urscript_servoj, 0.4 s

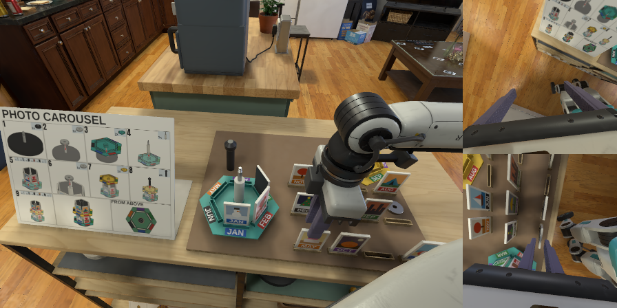R joints 68 80 -73 142 -96 90 4, 281 -291 920, 0 0 -100, -84 54 0, 22. L joints -15 132 29 96 131 -93 23, 402 363 1175, 0 0 -100, 0 -100 0, 128. Torso joints 377. Base. Head -26 44. Camera 144 -36 1351, 65 -32 -69, -44 -90 0
servoj([1.1941, 1.4015, -1.2805, 2.4766, -1.6743, 1.5693, 0.0648]) # right
rq_move(211) # right
servoj([-0.2607, 2.2995, 0.5026, 1.6695, 2.2828, -1.6282, 0.4042]) # left
rq_move(0) # left
set_torso([0.377])
set_base([0.000, 0.000, 0.0000])
set_head([-0.4545, 0.7670])

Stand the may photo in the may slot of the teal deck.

servoj([1.1216, 1.3901, -1.3295, 2.4591, -1.7763, 1.5067, 0.0640]) # right
rq_move(255) # right
set_base([0.000, 0.000, 0.0001])
